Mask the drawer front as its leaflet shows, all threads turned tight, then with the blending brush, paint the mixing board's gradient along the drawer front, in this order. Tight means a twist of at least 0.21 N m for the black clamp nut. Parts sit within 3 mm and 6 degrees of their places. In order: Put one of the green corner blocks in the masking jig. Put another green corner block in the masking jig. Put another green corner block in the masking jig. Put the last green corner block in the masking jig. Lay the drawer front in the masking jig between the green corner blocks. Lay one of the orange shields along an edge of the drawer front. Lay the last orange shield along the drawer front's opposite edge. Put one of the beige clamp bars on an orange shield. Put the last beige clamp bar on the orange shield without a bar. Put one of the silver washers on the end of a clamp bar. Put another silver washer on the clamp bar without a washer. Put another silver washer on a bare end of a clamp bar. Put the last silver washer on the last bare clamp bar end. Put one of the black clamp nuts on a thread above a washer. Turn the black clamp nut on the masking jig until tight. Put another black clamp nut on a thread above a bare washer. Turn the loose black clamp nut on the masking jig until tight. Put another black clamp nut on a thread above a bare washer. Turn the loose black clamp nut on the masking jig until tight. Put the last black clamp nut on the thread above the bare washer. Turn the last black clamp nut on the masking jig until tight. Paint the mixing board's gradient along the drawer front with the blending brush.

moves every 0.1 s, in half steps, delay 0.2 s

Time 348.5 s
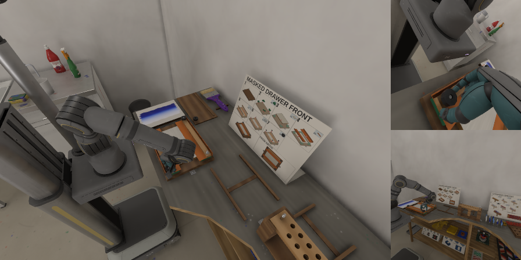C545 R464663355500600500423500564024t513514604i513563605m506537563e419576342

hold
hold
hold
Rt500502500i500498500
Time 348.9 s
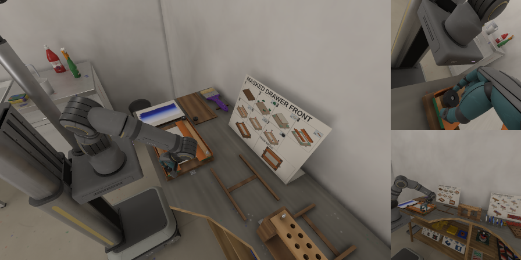C545 R464664354500600500416500554024t513514604i513564605m506537563e421577342

Rt500508500i500492500
Rt500507500i500493500
Rt500509499i501491499m500500499
Rt502518495i503482494m500500497
R502500501t502525491i504474490
Rm500500497
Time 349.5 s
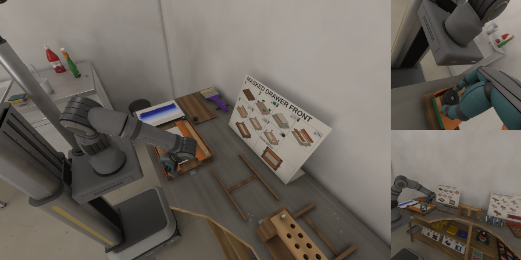C545 R464664354500600500416500554015t513521604i513559606m506537562e421577342

Rt503526489i504472488m500500497
R500500500t503526489
R500500500500502500500t503529488i504469486m500500497
R500500500500514500500t503529487
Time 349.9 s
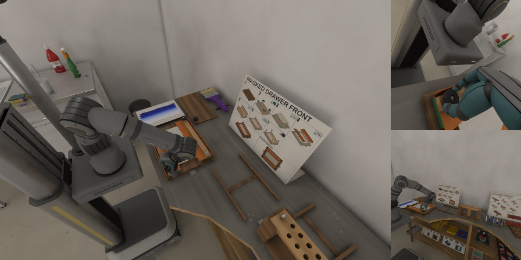C545 R464664355500600500416500554011t513523604i514557605m506537559e421577342

R500500500500526500500
R501500498500538500500t503530487m500500498
R500500500500542500500
R500500500500544500500
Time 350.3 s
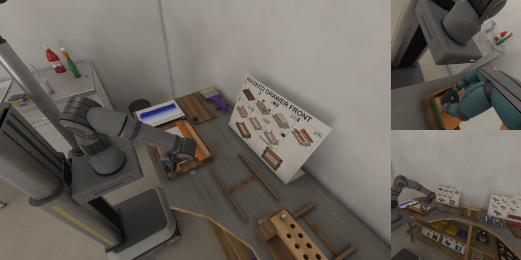C545 R464664355500600500419500558011t513523604i514557605m506537556e420576342

R500500500500544500500t506530487m500501498
R502500501500546500500
R502500501500546500500
R502500501500546500500
